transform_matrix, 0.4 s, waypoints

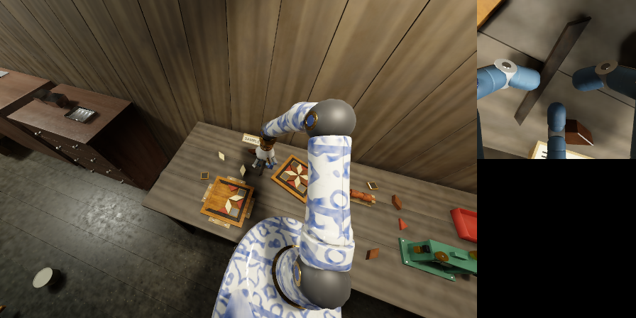R 495 215 833, 1 0 -100, 1 100 0, 33, tips 0 -25 133, 21 12 133, -21 12 132. Base. Camera 7 175 1583, 52 19 -83, 34 -94 0
matrix: -1.000 0.006 0.008 0.495 0.006 1.000 -0.004 0.215 -0.008 -0.004 -1.000 0.833; gripper: 0.033; thumb: 0.000 -0.025 0.133; index: 0.021 0.012 0.133; middle: -0.021 0.012 0.132
base: 0.000 0.000 0.000

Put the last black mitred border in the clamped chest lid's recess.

matrix: -1.000 0.004 0.006 0.511 0.004 1.000 -0.003 0.211 -0.006 -0.003 -1.000 0.805; thumb: 0.000 -0.025 0.132; index: 0.021 0.012 0.132
